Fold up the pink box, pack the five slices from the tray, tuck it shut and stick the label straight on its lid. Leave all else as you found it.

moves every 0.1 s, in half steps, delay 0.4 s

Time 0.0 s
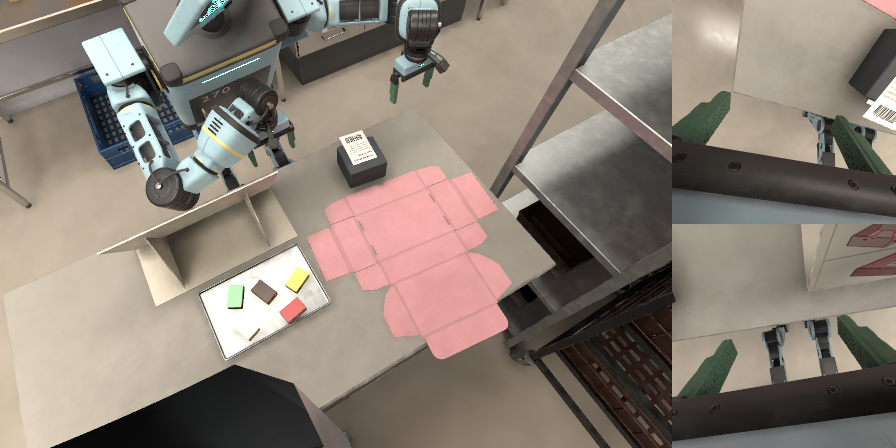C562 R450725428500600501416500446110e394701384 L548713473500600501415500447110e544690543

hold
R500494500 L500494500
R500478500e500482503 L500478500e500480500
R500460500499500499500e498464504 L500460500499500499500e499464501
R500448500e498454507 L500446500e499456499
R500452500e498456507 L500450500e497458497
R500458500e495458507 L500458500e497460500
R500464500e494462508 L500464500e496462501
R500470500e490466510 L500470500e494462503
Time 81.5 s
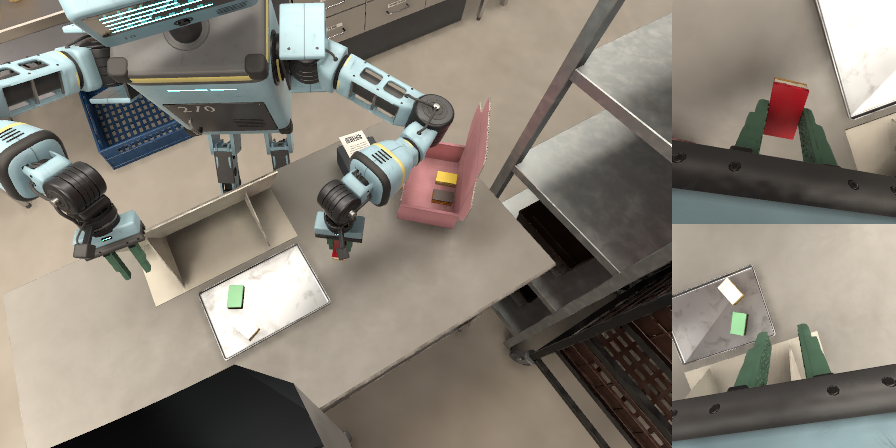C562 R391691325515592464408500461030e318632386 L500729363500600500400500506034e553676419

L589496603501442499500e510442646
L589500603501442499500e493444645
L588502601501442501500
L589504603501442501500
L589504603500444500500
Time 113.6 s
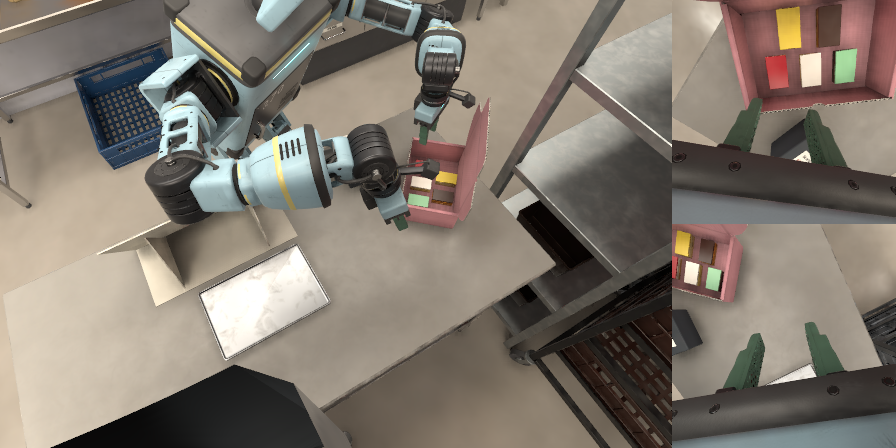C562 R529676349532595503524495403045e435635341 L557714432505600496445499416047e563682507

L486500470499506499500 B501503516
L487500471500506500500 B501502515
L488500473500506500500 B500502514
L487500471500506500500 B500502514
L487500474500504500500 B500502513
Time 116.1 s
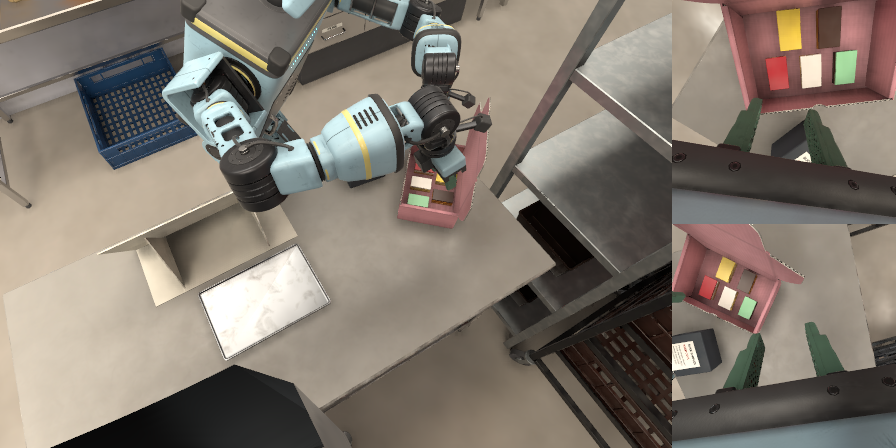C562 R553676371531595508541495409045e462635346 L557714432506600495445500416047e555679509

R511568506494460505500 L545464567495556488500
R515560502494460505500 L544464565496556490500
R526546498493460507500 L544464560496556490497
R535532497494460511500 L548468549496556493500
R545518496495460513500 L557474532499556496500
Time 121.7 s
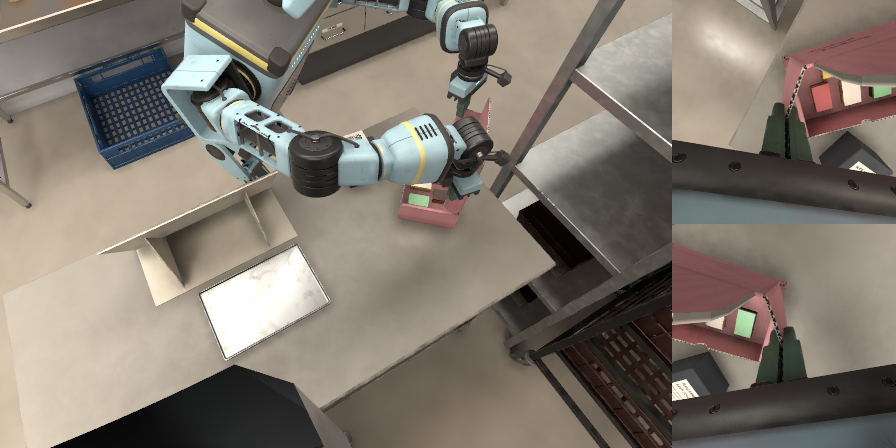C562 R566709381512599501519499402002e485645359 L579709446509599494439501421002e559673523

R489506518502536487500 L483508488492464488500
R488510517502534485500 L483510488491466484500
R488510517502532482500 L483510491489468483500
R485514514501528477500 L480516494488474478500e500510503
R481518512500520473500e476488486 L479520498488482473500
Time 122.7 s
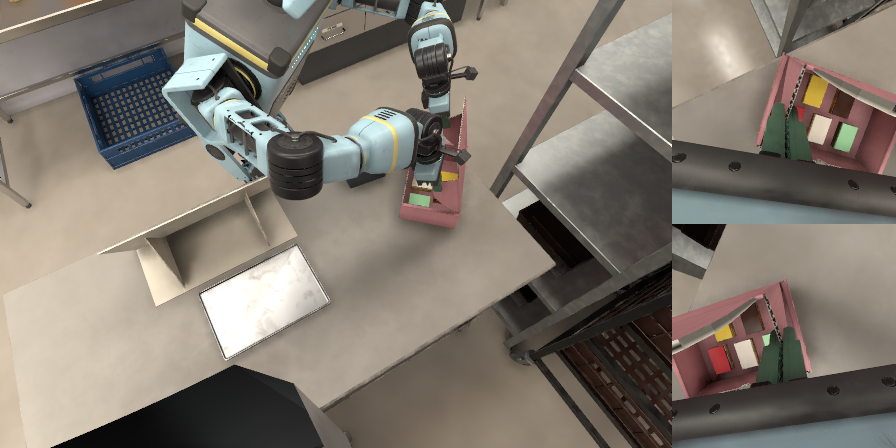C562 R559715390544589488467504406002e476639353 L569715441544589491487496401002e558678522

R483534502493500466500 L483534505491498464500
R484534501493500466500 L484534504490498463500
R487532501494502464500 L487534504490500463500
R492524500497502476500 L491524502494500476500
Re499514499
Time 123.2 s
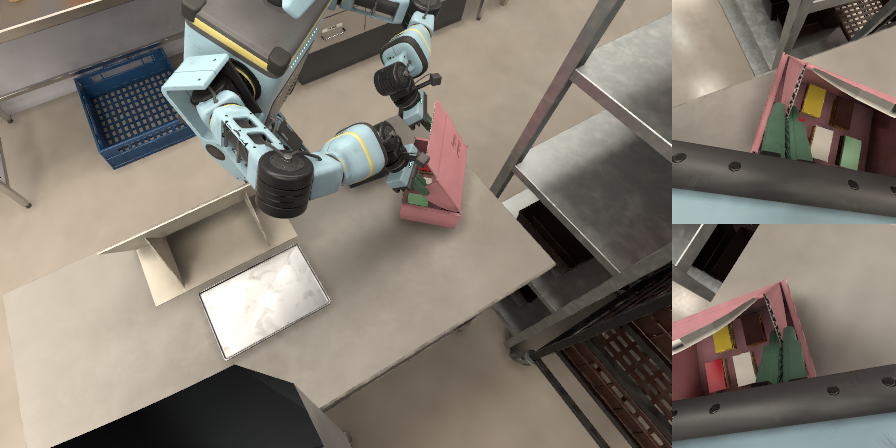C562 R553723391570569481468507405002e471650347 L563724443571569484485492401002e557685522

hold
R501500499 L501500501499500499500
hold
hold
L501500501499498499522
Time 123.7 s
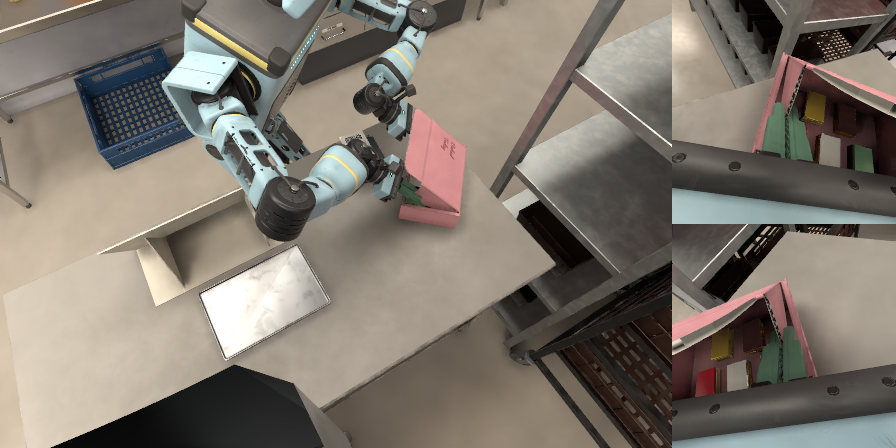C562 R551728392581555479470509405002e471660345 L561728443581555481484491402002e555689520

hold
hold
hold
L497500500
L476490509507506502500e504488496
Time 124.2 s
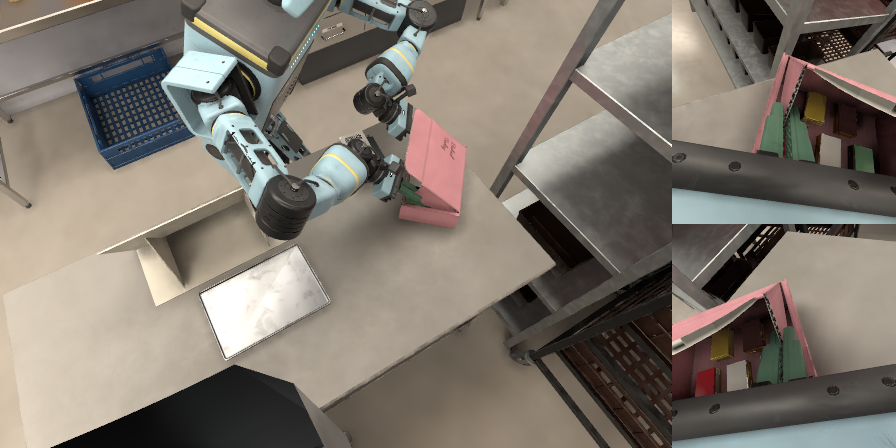C562 R551728391581555479469509405002e471660345 L562729443582554482484491402024e555689520

L450478522514512503500e507482496
L456476527518528505503e513472526
L482484522517548506504e518458570
L501490521515558505500e519448597
L503492521514560503503e513448608
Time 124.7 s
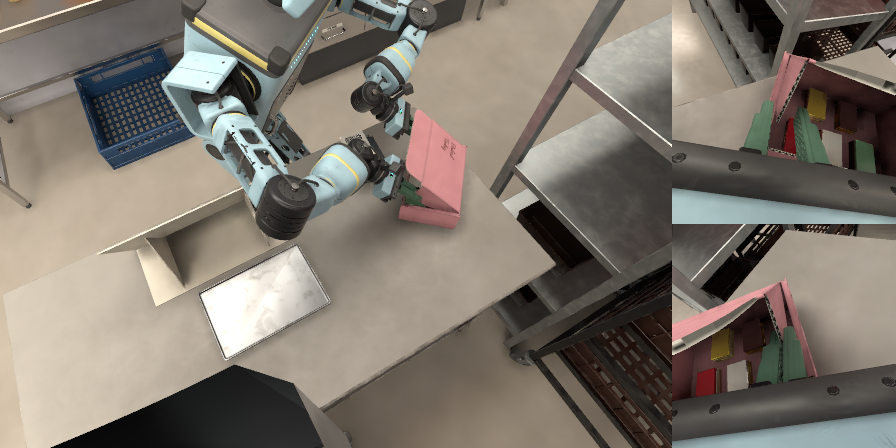C562 R551728391581555479469509405002e471660345 L555726446580557480477496403024e556688520

L502490523513562499500e501450613
L503486524510562496503e491452617
L503484524506562492500e481456615
L502484523503562489500e473462612
L502478517496560484500e466466599
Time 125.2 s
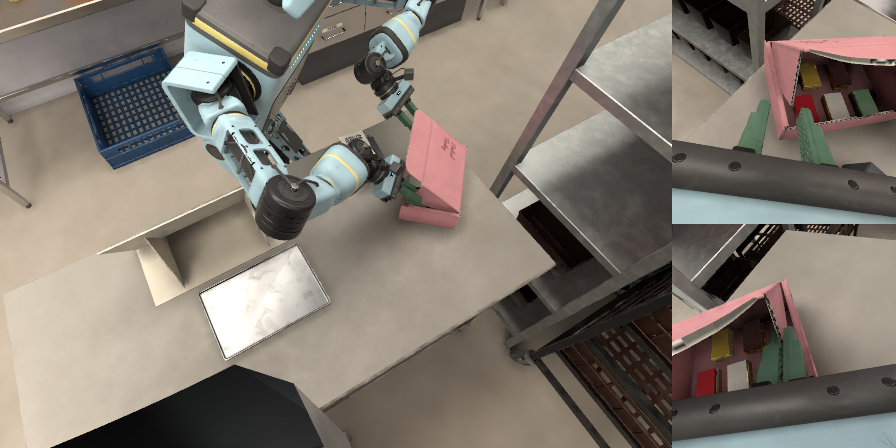C562 R551728391581555479469509405002e471660345 L554723452559563450431508428034e559675543

L501474513492560480500
L500474506487558477500
L500474497481554474503
L500474492478552471500
L498474489477550469500
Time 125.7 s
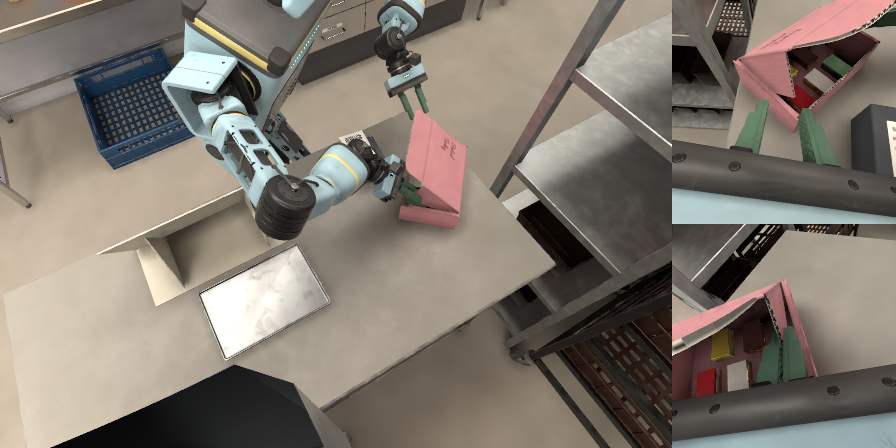C562 R551728391581555479469509405002e471660345 L555717457531555423405520476034e552665571

L498476489473546468500
L496478490470542465500
L498478491467540465500
L498478491466538463500
L498478491463534463500
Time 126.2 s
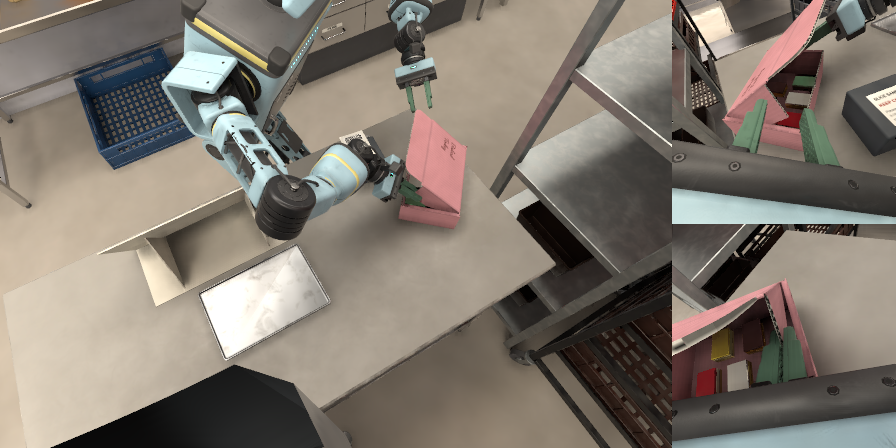C562 R551728391581555479469509405002e471660345 L554711455506534406410542509037e546668580

L499478490460530463500
L500486494471520475500
hold
hold
hold
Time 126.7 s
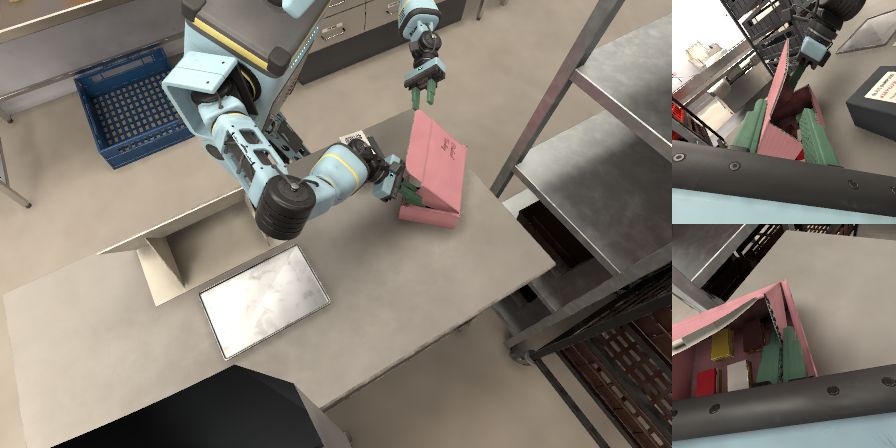C562 R551728391581555479469509405002e471660345 L554705452480504402435574516037e544686579

hold
hold
hold
L499498499
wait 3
L494498476500500500497
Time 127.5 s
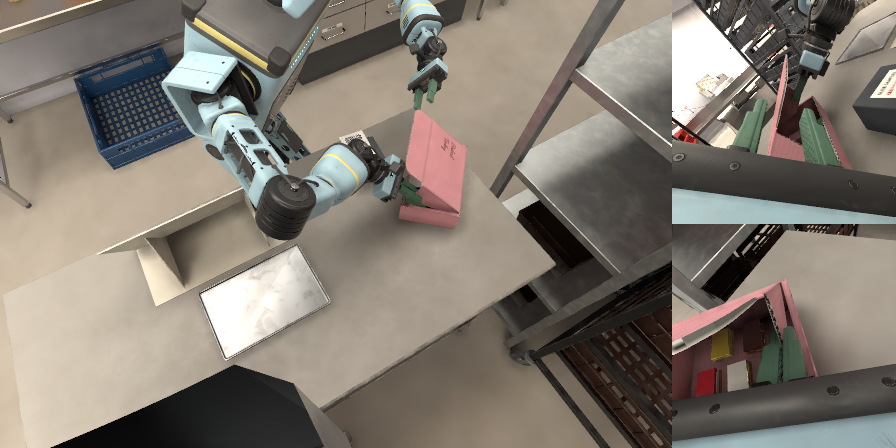C562 R551728391581555479469509405002e471660345 L554704452477500403439578514037e543688578

L489498453500500500489
L489498450
R500500500501500499522 L493500463500500500474
L495500480
hold
L499500499
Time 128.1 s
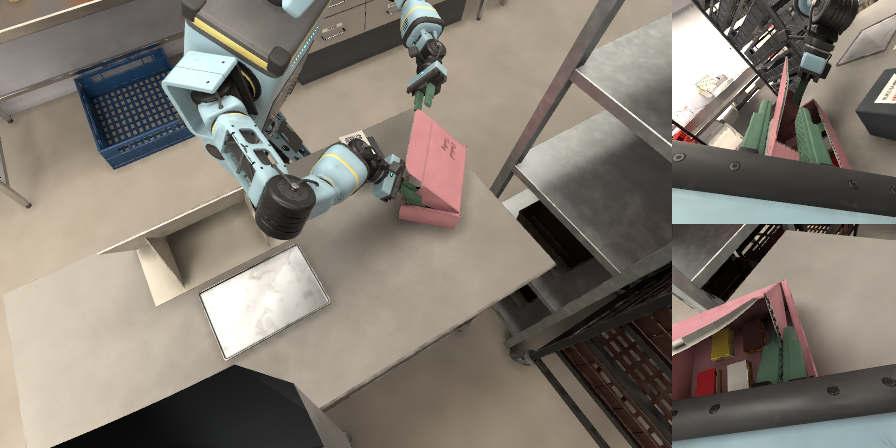C562 R551728391581555479469509405002e471660345 L552704444477500403439578515026e546690572

R494498500497498500500
R468486497493492504500e468500483
R444476486488488511500e438496468
R451480453488488514500e411496460
R478488423489488515505e408488465
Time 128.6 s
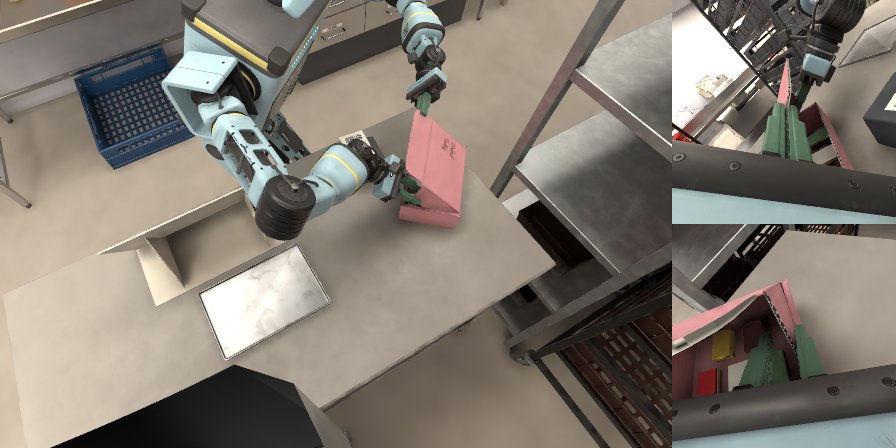C562 R551728391581555479469509405024e470660345 L552704442477500403439578515002e547690570

R501488412489486521500e424476477
R511484424488484528507e451472488 L500504500499500499500
R512478451488480528500e476472498 L490518501495500480500
R509478478486476524504e493474501 L480536505492500461500
R503480494487472518500 L476546506489500453500
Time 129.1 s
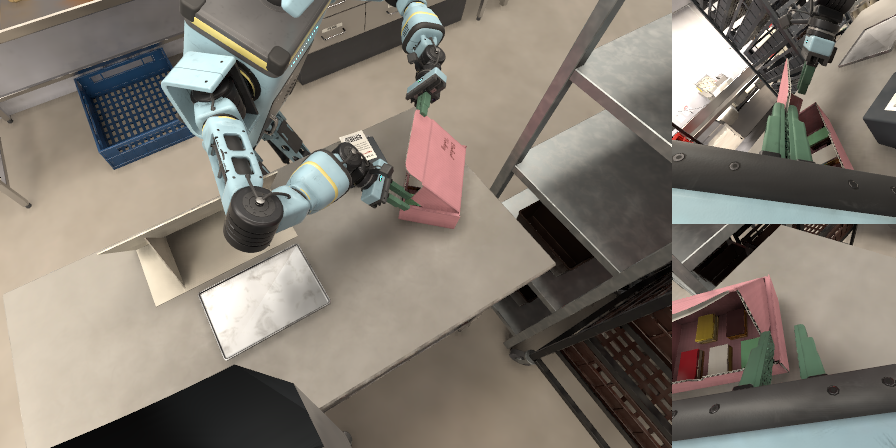C562 R542724380576562482479497402029e451657337 L551704442477500403439578515002e547691570

R501480501487470518504 L479548506488500451500
R501476504485470516500e501474504 L481546504489500450500
R500480506487470518504e503486503 L483548505489500450500
R500482506487470518500 L486550502489500450500
R501482504485468516504 L489548502489500450500
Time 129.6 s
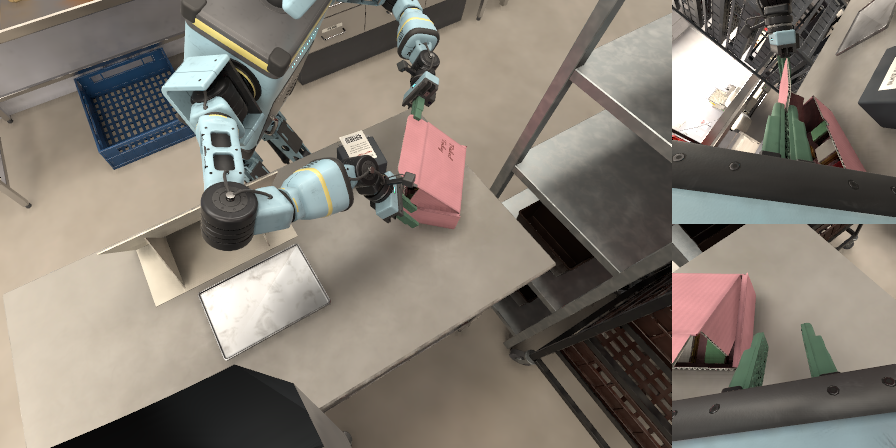C562 R544718371565575489503483401042e447650337 L547711443477500403462592509002e543699571

R500480506485468516500 L494536503488498449500
R498480504487470518504 L500524500488498449500
R498480504487470518500 L504516499489500450500
R500478503485470516504 L509510498489500450500
R500478503485470516500 L513506496488498449500
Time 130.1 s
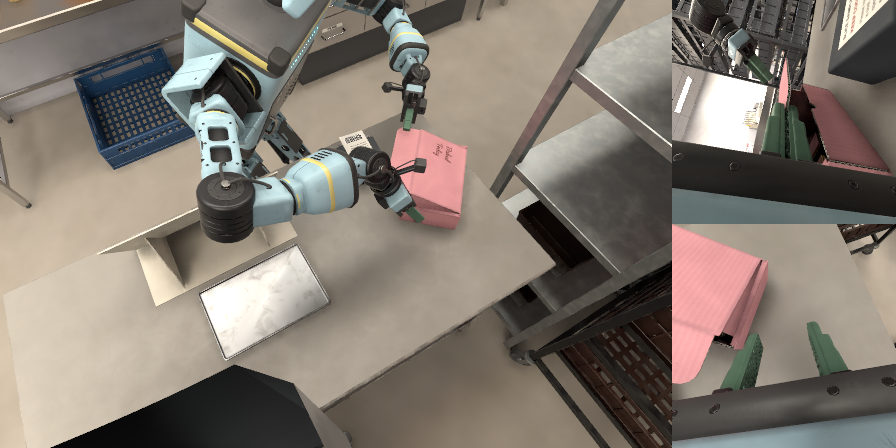C562 R544712372554584496536473411050e449645338 L543724444476500403511599497002e536710571

R498478504487470515504e518476513 L514506498488498449500
R498480504488470517500 L516506496489498450500
R500480503487470518504 L516502496489498450500
R500480503485468516500 L517502495489500450500
R499478501485468516504 L519502496489500450500
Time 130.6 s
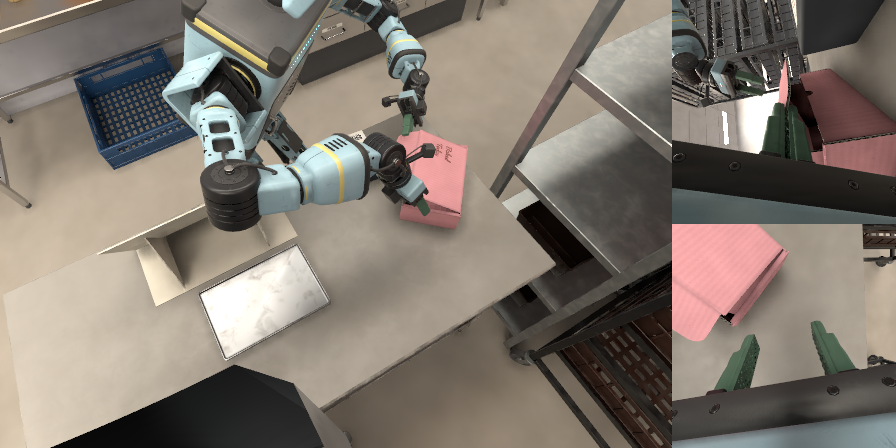C562 R544706373542591498561470426062e453639341 L545727443477500403550586488002e533715569

R499478501487470518500 L520498495488498449500e500508489
R499480501488474517500 L520496495490498457500e502504490
R500486500493484510500 L510484496499500493500
R500494500497494503500 L500474500507500531500
L496468501512500551500
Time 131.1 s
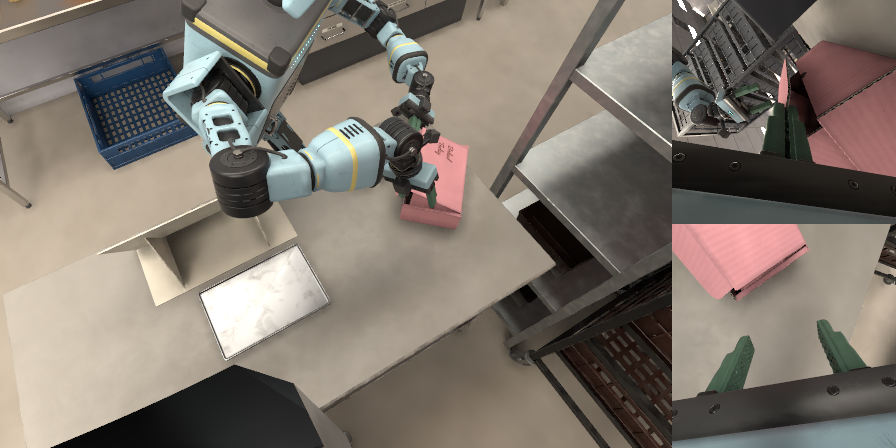C562 R544701374528596496583474451070e459635345 L550727442477500403582554480002e532718566

L496466501515500554500
L499464501513500553500
L500466500513502553500
L504464499512502554500
L504462499512500554500
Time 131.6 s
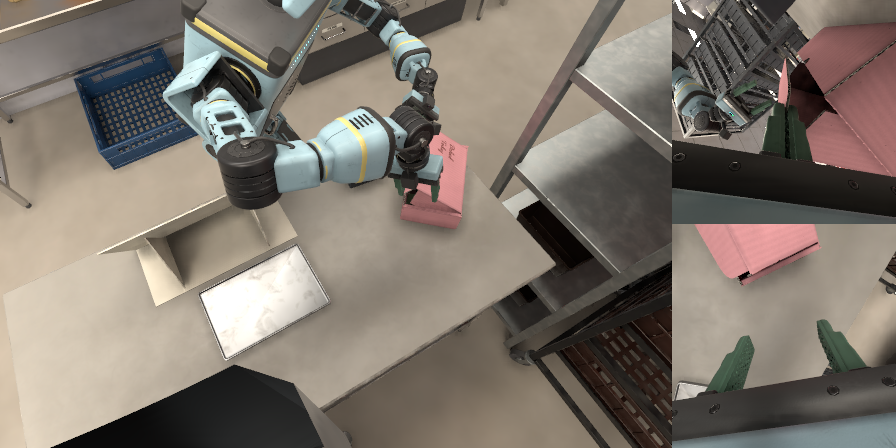C562 R543698374523597495589477461070e460633346 L551722442477500403573566483002e535713567

L507462499512500554500
L510462499512502554500
L513462496512502554500
L513464496512500551500
L509478498507500531500
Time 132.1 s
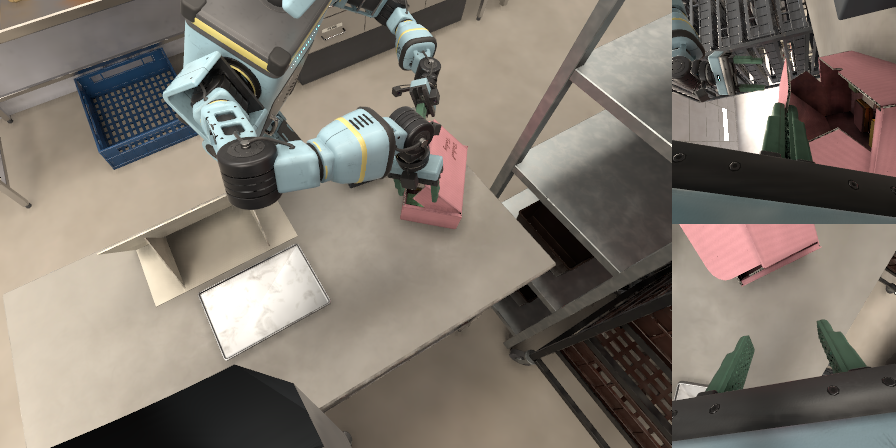C562 R543698374523597495589477461070e460633346 L552711442478500403526596494002e541704569

hold
L500498500
hold
hold
hold
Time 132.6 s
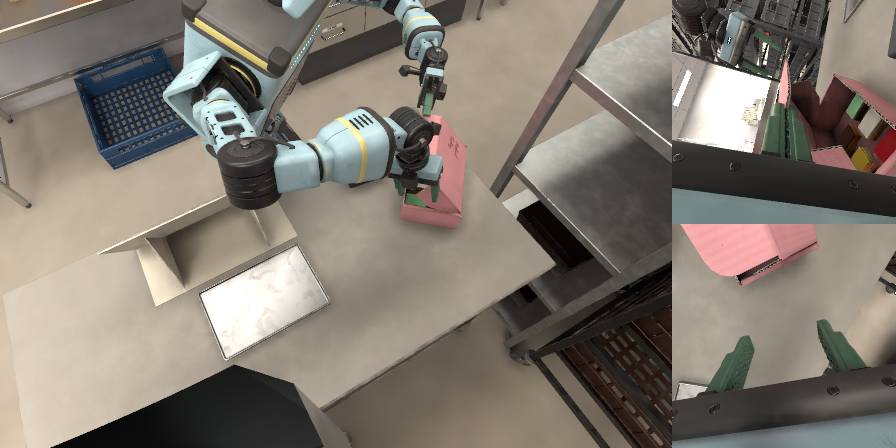C562 R543698374523597495589477461070e460633346 L555705441477500403492600502002e545697568

hold
R499500499
L499498501
hold
hold
hold
L500500500500502500528
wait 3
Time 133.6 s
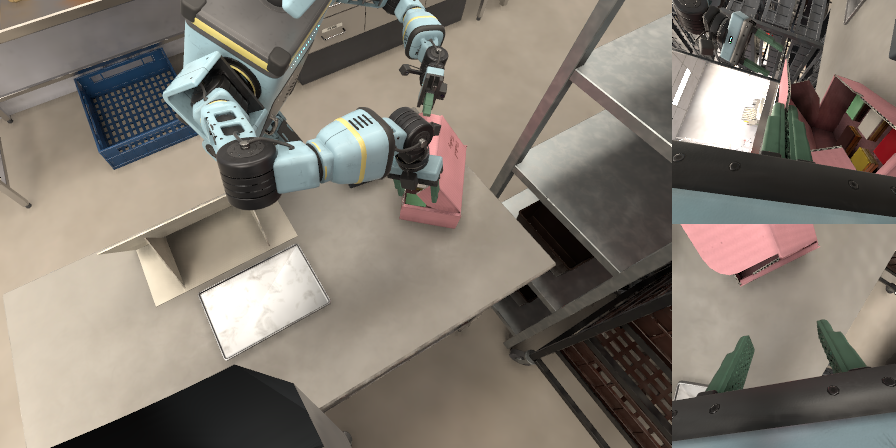C562 R543698374523597495589477461070e460633346 L555704441477500403492600502002e545697569

hold
hold
L506500521
L519502559500500497500
R502498509500498500500 L530508568499502490496e481484545
R509498524500498503500 L531514539498504477500
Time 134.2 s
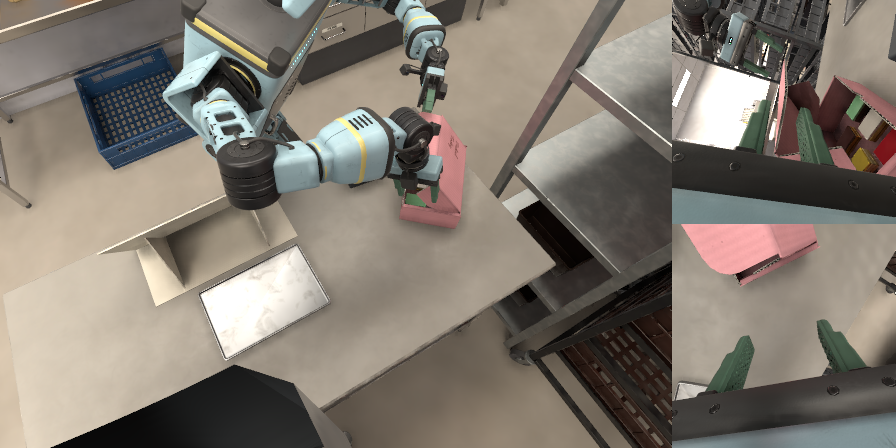C562 R543698374523597495589477461070e460633346 L555704441477500403492600502030e545696568

R514500533501498507503 L531518510497506467495
R514502533501496507500 L533520500496508466500
R513498534501496507500e527488521 L534520499496508466496
R513496537501496507500e530488524 L534520499496508463500
R514496539501496507500e532494522 L535520497496508463495
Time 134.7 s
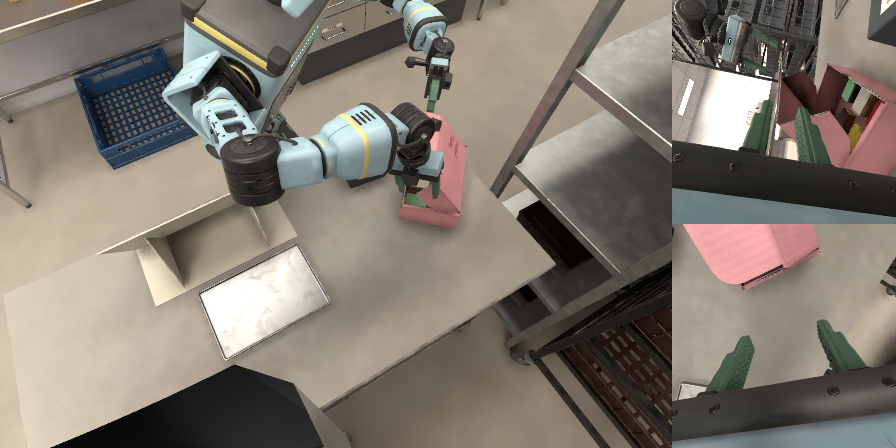C562 R545698379520598495590480462073e464633348 L562707452474503404510599500021e543695574

R514500536503496506500e532496522 L535522497497506465500
R514500533503498506500 L535522497497506465497
R513498534500498506500 L534522499497508465500
R513498537500496506503 L535520497497508465500
R514498536501496507500 L535522497497506465500
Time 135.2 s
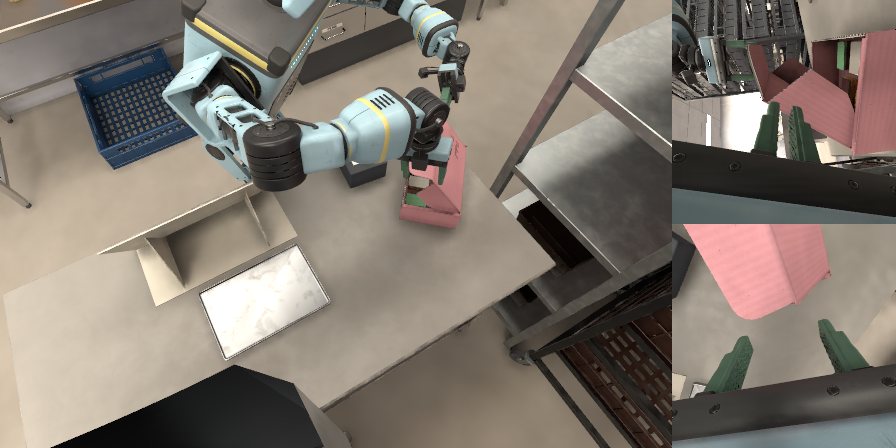C562 R549698388515599497593485465073e472631354 L571713451469508405539592495012e546697567

R514500536503496506500 L534522496497506465492
R514498536503496506500 L534520496497508465500
R513498534501496507500 L531520493497508465500
R514498536501496507500 L530522488496506466500
R514500536501498507500e524498529 L529522487496506466500
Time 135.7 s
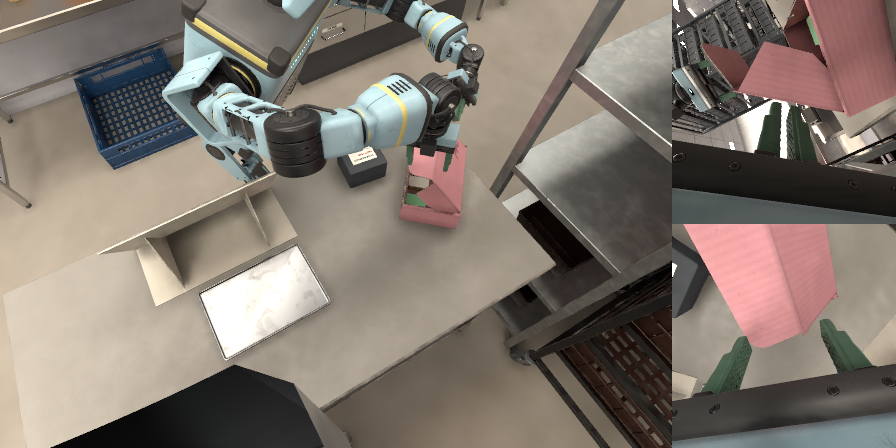C562 R552697398509600498594491468076e480631361 L580719451467516407567574489000e548699559

R514498536501498504500e524498529 L527520486497508465500
R513496534501496504503e523500528 L527520486497508465500
R513498534501496507500e524504529 L528520483496506463500
R514500536501496507500e528506534 L526522484497506465500
R514498536501498507500e527504535 L527520486497506465500
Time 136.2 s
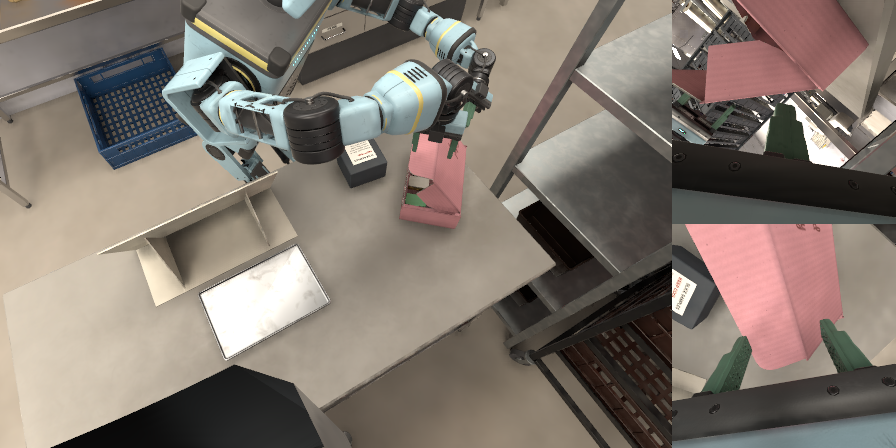C562 R556697407503600500595497470076e488631368 L588724448466523409586548480000e551699550

R513498534501498507500 L527522486497506465500
R516496535501496504500 L526518484497508465500
R514500536503496506500 L517522471497506470500
R514500536503496506503 L502528446498504480500
R513498534501496507500 L487532424499502490500
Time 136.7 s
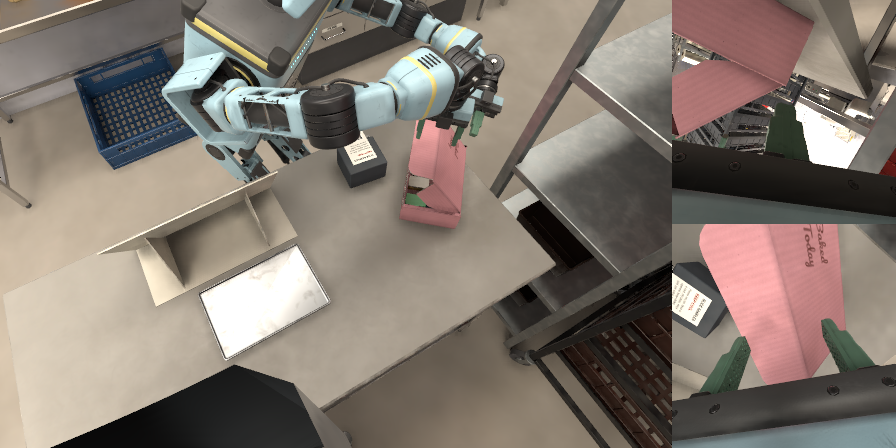C562 R560696418496600501596504474079e495632377 L596730443470532410595513473000e552699540

R514498533501498507500 L478532411
R510500526501498504500 L477526428
R505500514 L487514466
hold
L500500500
